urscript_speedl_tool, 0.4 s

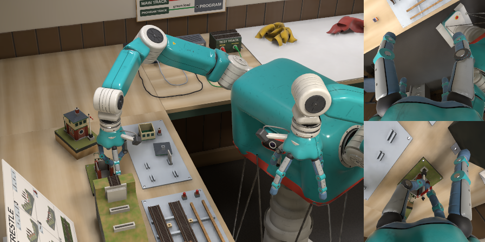R -195 1018 1303, 0 100 1, -95 0 -30, 0, tips 0 -7 122, 81 0 120, 0 5 123, -75 0 122. L 263 786 954, 0 100 0, -60 0 80, 126, tips 0 73 123, 73 0 123, 0 -73 123, -73 0 123. Base. Camera 1919, 0 56 83, 100 -1 0

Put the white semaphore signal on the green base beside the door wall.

speedl(in_tool([0.000, 0.001, 0.010, 0.00, 0.00, 0.00]), a=5) # right
rq_move(255) # right
set_thumb([0.000, 0.000, 0.000]) # right
set_index([0.000, 0.000, 0.000]) # right
set_middle([0.000, 0.000, 0.000]) # right
set_ring([0.000, 0.000, 0.000]) # right
speedl(in_tool([0.000, 0.000, 0.000, 0.00, 0.00, 0.00]), a=5) # left
rq_move(0) # left
set_thumb([0.000, 0.000, 0.000]) # left
set_index([0.000, 0.000, 0.000]) # left
set_middle([0.000, 0.000, 0.000]) # left
set_ring([0.000, 0.000, 0.000]) # left
set_base([0.000, 0.000, 0.000])
